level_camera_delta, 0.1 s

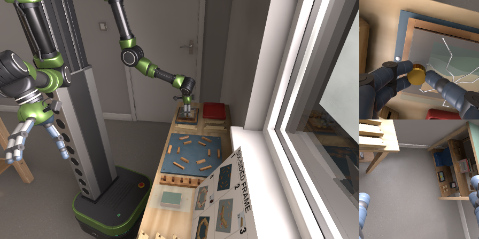R -358 360 396, 28 68 -68, -24 -63 -74, 126, tips 0 -75 146, 12 74 147, -12 74 147. L 48 666 1127, 1 100 -1, 1 1 100, 15, tips 0 15 144, 12 -16 145, -12 -17 146. Base. Camera 722, 0 53 85, 100 0 0

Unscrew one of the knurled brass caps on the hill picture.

R500500500i500500500m500500500 L501499500501425501486t500485494i500511496m500515495 B500500500
